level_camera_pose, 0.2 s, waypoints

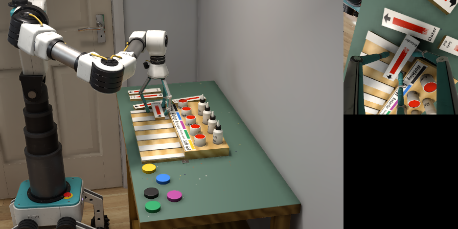R -60 815 1765, 0 100 0, 99 0 16, 74, tips 0 -44 199, 38 22 200, -38 22 199. Base. Camera 842, 0 43 90, 100 1 0
R485704691500600500599500516074t500500500i500500500m500500500 B500500500

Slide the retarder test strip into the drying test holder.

R485704691500600500599500516064t500508500i493496500m506496500
